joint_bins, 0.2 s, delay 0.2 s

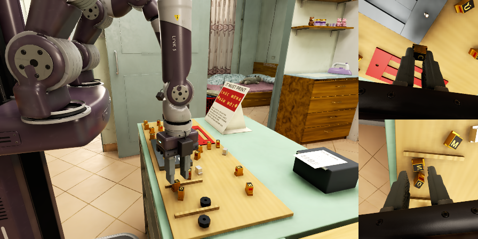R joints 6 23 34 121 1 3 67, 318 -218 64, -1 0 -100, 96 27 -1, 32. L joints -15 27 31 102 -2 21 37, 399 101 85, -1 1 -100, -35 94 2, 17. Torso joints 691. Base. Camera 204 -662 375, 25 91 -32, 97 -26 0

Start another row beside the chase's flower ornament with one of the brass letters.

128 128 128 128 128 128 128 87 104 132 126 121 128 132 230 1 128 128 128 128
